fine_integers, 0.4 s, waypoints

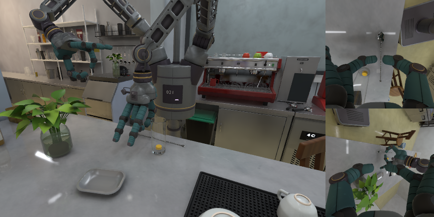R 532 -402 1261, 0 69 -72, 0 72 69, 36, tips 0 -34 208, 37 164 207, 0 30 210, -37 164 207. L 628 -79 1007, 0 1 -100, -97 25 1, 15, tips 0 23 207, 37 -164 207, 0 -20 211, -37 -164 207. Camera 1318 141 1362, -93 -17 -33, -19 98 1
53220,-40196,126084,8,29143,11668,3563,0,-3379,20789,3685,16400,20672,0,3014,21037,-3685,16401,20671,62769,-7898,100681,-19200,24863,113,1547,0,2348,20744,3685,-16379,20674,0,-2029,21054,-3685,-16380,20673

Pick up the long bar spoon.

53191,-40188,126099,6,29139,11666,3577,0,-3292,20752,3685,16464,20678,0,3088,21042,-3685,16465,20677,62196,-8525,95048,-19199,24865,114,1602,0,2411,20734,3685,-16341,20730,0,-2175,21135,-3685,-16341,20730
